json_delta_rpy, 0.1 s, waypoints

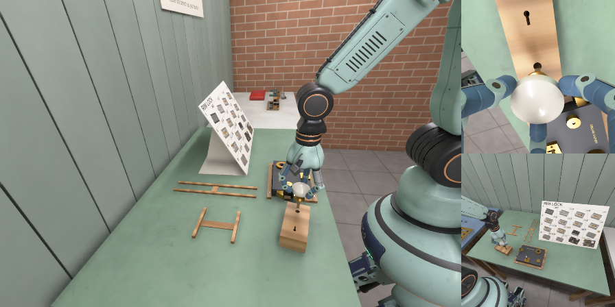R 279 6 137, 0 0 -100, 64 -77 0, 45, tips 0 -31 146, 26 15 146, -27 15 146. Base. Camera 355 498 524, 21 -85 -49, -98 -21 -6

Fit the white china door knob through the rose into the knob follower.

{"arm": {"position": {"x": 2.1, "y": -10.0, "z": 21.0}, "rotation": {"roll": -0.2, "pitch": 0.1, "yaw": -0.2}, "grip": 0.22, "thumb": {"thumb_x": 0.0, "thumb_y": 15.1, "thumb_z": -5.0}, "index": {"index_x": -19.6, "index_y": -11.0, "index_z": -8.7}, "middle": {"middle_x": 19.5, "middle_y": -11.1, "middle_z": -8.0}}, "base": {"forward": 0.4, "left": 0.0, "turn_left": 0.0}}
